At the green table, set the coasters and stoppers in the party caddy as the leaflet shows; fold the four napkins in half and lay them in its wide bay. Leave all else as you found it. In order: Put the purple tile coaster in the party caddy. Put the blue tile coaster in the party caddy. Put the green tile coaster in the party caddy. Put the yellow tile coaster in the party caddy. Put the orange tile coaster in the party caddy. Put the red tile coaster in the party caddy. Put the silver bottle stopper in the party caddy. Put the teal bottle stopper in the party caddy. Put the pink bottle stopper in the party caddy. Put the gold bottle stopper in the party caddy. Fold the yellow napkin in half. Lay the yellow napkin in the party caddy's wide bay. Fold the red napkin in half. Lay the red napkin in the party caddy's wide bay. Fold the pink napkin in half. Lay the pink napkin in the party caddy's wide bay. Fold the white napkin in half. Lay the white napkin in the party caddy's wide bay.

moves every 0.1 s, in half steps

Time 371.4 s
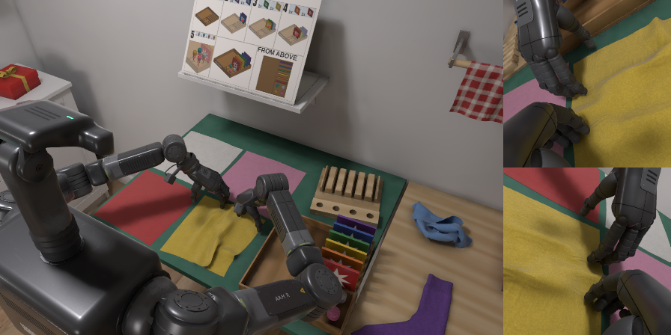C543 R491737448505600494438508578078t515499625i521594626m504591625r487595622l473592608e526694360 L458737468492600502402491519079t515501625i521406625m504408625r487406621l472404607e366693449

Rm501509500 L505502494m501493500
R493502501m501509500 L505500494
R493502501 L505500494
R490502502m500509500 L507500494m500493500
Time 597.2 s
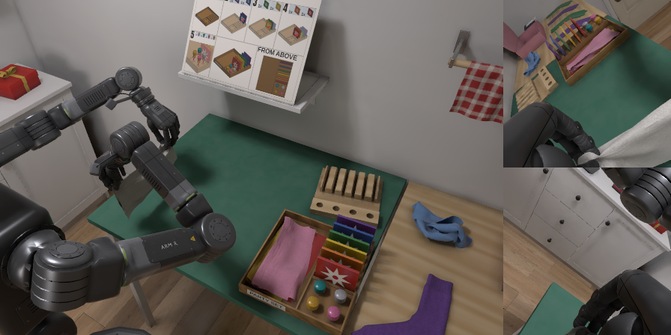C543 R398694445499600500415500552000t515544623i522555625m504555624r488551622l472552609e469688392 L426694491500600499415500552000t516456623i522443626m504444625r487449622l472447609e339670481

hold
hold
hold
hold
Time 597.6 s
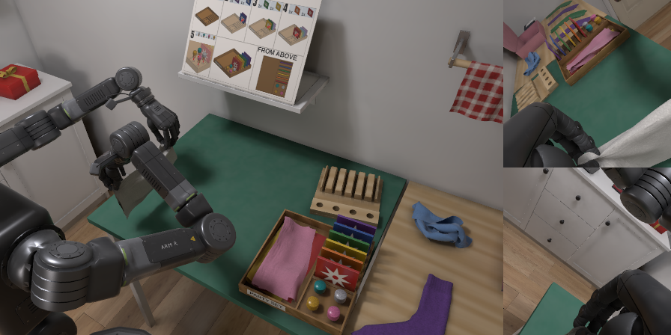C543 R398694445500600500415500552000t515544623i522555625m504555624r488551622l472552609e469688392 L426694491500600499415500552000t516456623i522443626m504444625r487449622l472447609e339670481

hold
B501497499
B502489495
B504478491
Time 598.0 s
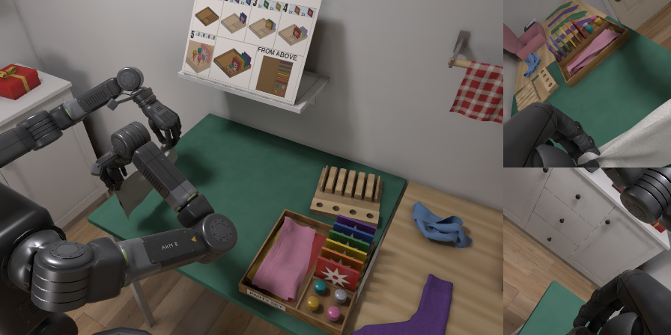C543 R400694445500600500415500553000t515544623i522555625m504555624r488551622l472552609e471688391 L428694490500600499415501553000t516456623i522443626m504444625r487449622l472447609e341670480

R504498495500500500500 L506498496502500501500 B505467486
R508498493 B507458483
B508450479
B510443477
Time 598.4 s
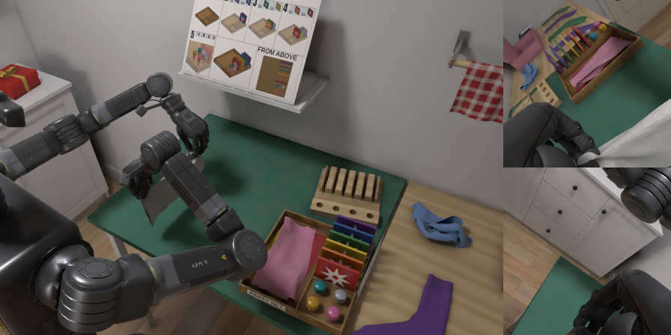C543 R422694435500600500418500557000t515544623i522555625m504555624r488551622l472552609e487688379 L453694479500600500418500557000t516456623i522443626m504444625r487449622l472447609e362670475

B510437474
B511434473
B510433472
B510434472
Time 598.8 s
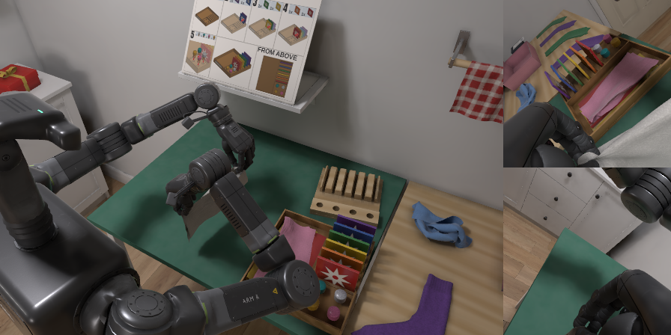C543 R454694418500600500423500564000t515544623i522555625m504555624r488551622l472552609e513687359 L488695460500600500423500564000t516456623i522443626m504444625r487449622l472447609e396670463

B510435473
L496496498 B510438474
B509443477
B508450479
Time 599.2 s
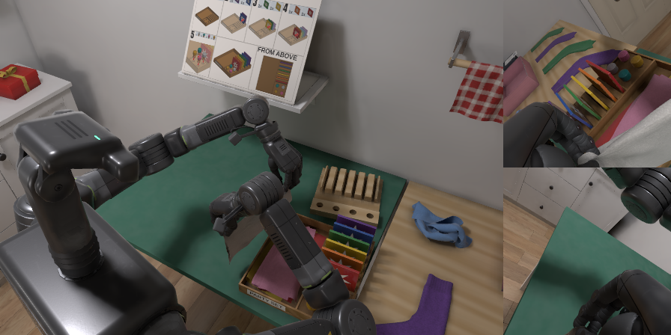C543 R481694401500600500428500569000t515544623i522555625m504555624r488551622l472552609e536687337 L518694440500600500428500569000t516456623i522443626m504444625r487449622l472447609e427670450

B507458483
B506467486
B504478491
B502488495
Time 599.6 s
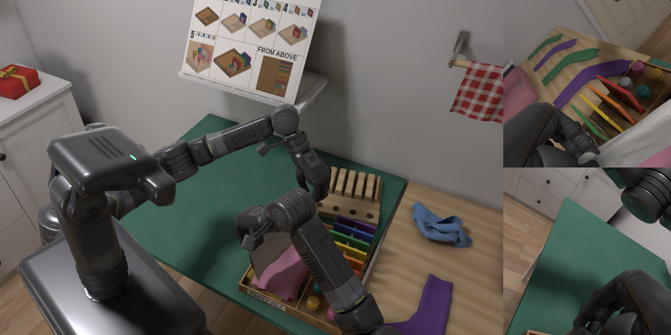C543 R494694392500600500430500572000t515544623i522555625m504555624r488551622l472552609e548687324 L532694429500600500430500572000t516456623i522443626m504444625r487449622l472447609e444670442

hold
hold
hold
hold
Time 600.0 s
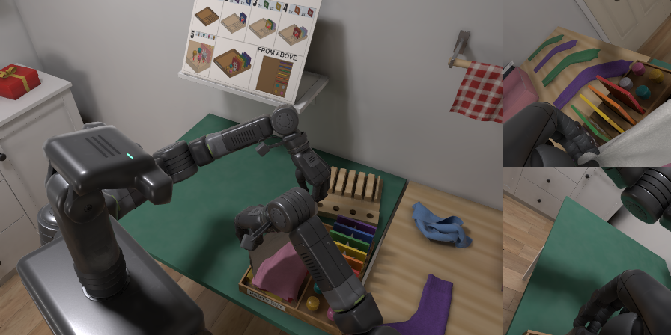C543 R493694392500600500430500572000t515544623i522555625m504555624r488551622l472552609e549687323 L532694430500600500430500572000t516456623i522443626m504444625r487449622l472447609e445670441

hold
hold
hold
hold
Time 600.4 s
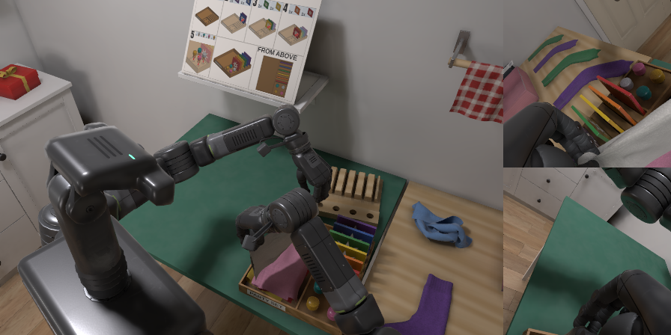C543 R494694392500600500430500572000t515544623i522555625m504555624r488551622l472552609e549687323 L532694429500600500430500572000t516456623i522443626m504444625r487449622l472447609e445670441

hold
R501498498
R504498497500498500500 L501498498500498500500
R507500494500496500500 L504500497498496499500
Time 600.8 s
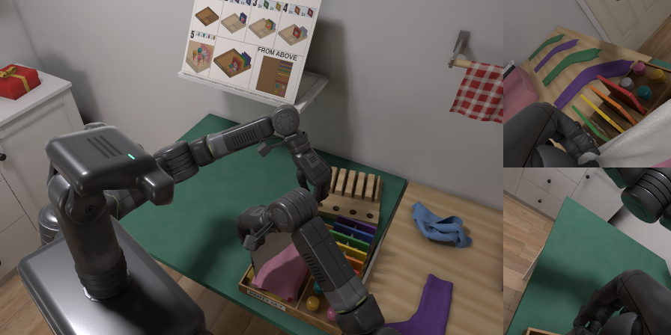C543 R494694392500600500430500571000t515544623i522555625m504555624r488551622l472552609e549687323 L532694429500600500430500571000t516456623i522443626m504444625r487449622l472447609e445670441

R511500492498494499500 L505500498497494496500
R516500490499494497500 L507500499497494496500
R520500490499492497500 L509500500497492496500
R524502487499490497500 L512502497498490495500
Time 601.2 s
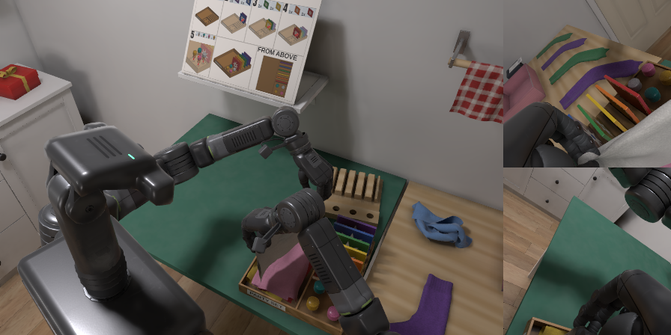C543 R498695390501600499426502567000t515544623i522555625m504555624r488551622l472552609e550687320 L534695429502600498426503568000t516456623i522443626m504444625r487449622l472447609e445671441

R528502487498488499500 L514502498496488494500
R529502485499488497500 L514502498496486494500
R529504485499486497500 L514502498494486493500
R529504485499486497500 L514504498496488494500
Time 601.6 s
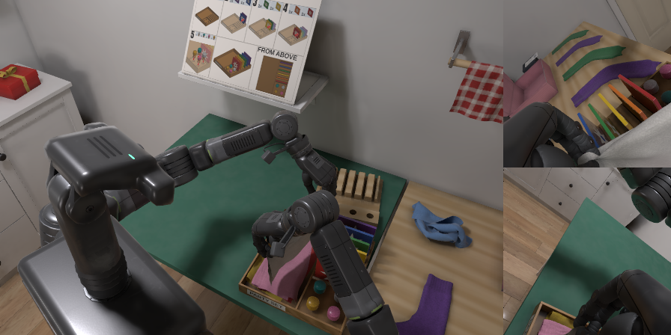C543 R504696387503600498420503560000t515544622i522555625m504555624r488551622l472552609e552687317 L538696429507600495421509560000t516456623i522443626m504444625r487449622l472447609e444674440

R531502486497488496500 L513504500496488494500
R531502486497488496500 L514502498496486494500
R529502485499488497500 L513502500494486493500
R526502488499488497500 L512502499496488494500
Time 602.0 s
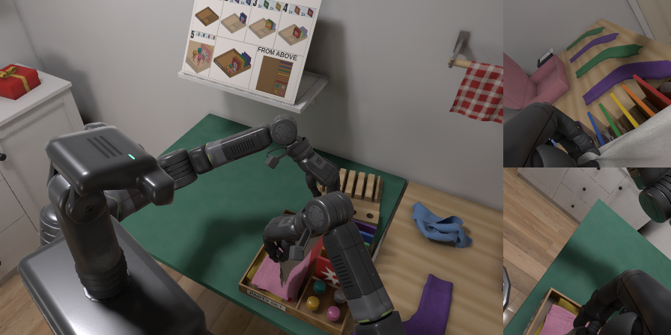C543 R511697384505600498415505553000t515544622i522555625m504555624r488551622l472552609e553686314 L541697429512599493416514552000t516456623i522443626m504444625r487449622l472447609e444676440

R521502488498490499500 L510502498498492495500
R518500491498492499500 L508500497497492496500
R513500491498494499500 L507500499497494496500
R507500494499496497500 L504498500499496497500
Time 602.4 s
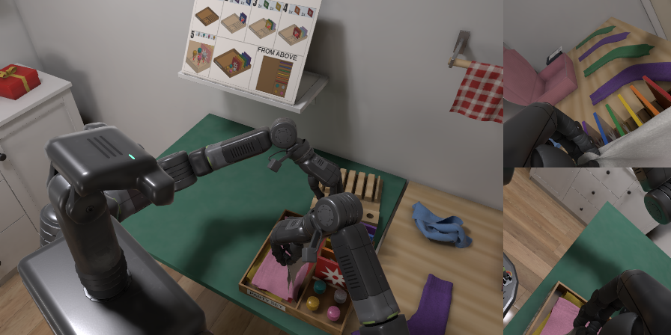C543 R515697383506600497412507548000t515544622i522555625m504555624r488551622l472552609e554685312 L543698428515599492414517548000t516456623i522443626m504444625r487449622l472447609e443677440

R504500495
hold
L498498499
hold
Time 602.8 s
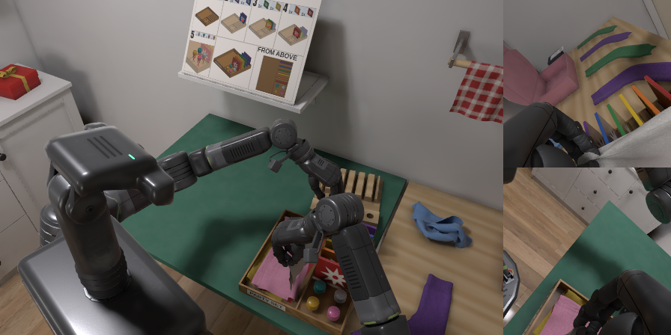C543 R515698382506600497412507548000t515544622i522555625m504555624r488551622l472552609e554685311 L543697428515598492414517547000t516456623i522443626m504444625r487449622l472447609e443678440

hold
hold
hold
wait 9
R496500498 L498500499
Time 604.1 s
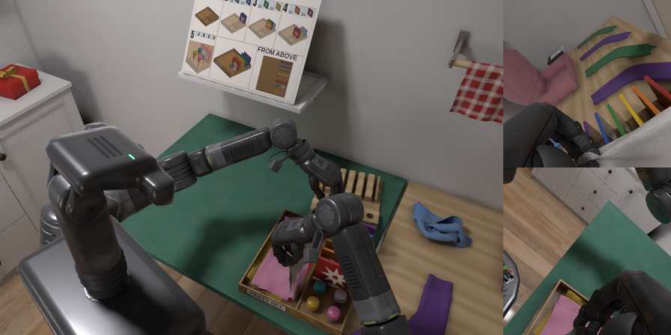C543 R515698382506600497412507548000t515544622i522555625m504555624r488551622l472552609e554685312 L543697429515599492414517547000t516456623i522443626m504444625r487449622l472447609e443678440

R497502496 L499504497499498497500
R495506496499500497500 L497508496
R496510494 L495512496499500497500
R494512493497500496500 L496514494499500497500
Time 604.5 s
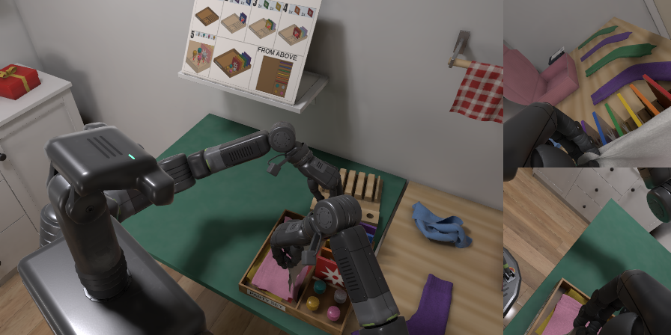C543 R515699382508600496412509548000t515544622i522555625m504555624r488551622l472552609e554685311 L543700428517598491414519547000t516456623i522443626m504444625r487449622l472447609e442679439

R494514493 L496514494497500496500
R495512496499500497500 L495514496
R497514496499500497500 L496514498499500497500
R497514496499500497500 L498516499499500497500
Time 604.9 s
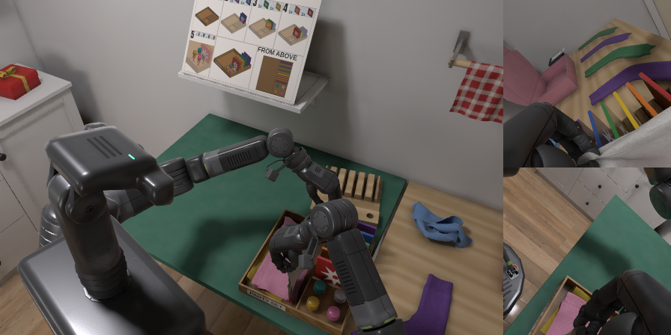C543 R515703381509599495413511547000t515544622i522555625m504555624r488551622l472552609e554687310 L543703427519598490414521546000t516456623i522443626m504444625r487449622l472447609e441682439

R497516496499500497500 L498518499499500497500
R496514498499500497500 L498516499499500497500
R496514498497500496500 L498516499499500497500
R496514498 L496516500497500496500
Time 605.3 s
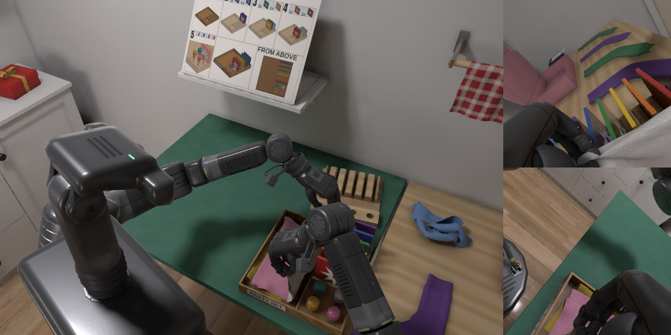C543 R514706381512599493413513547000t515544622i522555625m504555624r488551622l472552609e553688310 L543707427520597489414523546000t516456623i522443626m504444625r487449622l472447609e440685438

R496512500499500497500 L495514502
R492510503499500497500 L491508505499500497500
R489508504499500497500 L489506506500500496500
R487506505499500497500 L484506506
